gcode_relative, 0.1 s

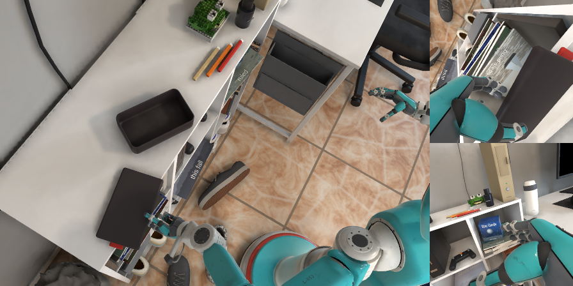R 372 -102 69, 3 92 -38, 100 0 8, 63, tips 10 -8 81, 14 69 82, 3 70 83, -8 70 80, -19 69 68. L 241 521 8, 70 71 0, 0 0 100, 41, tips 10 -5 82, 16 -56 82, 4 -56 83, -7 -26 44, -14 -26 40. Camera 72 533 917, 32 -21 -92, -26 -96 13

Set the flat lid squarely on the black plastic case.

T2 G91 G1 X0.4 Y0.5 Z0.1 A0.0 B0.0 C0.0 S41.1
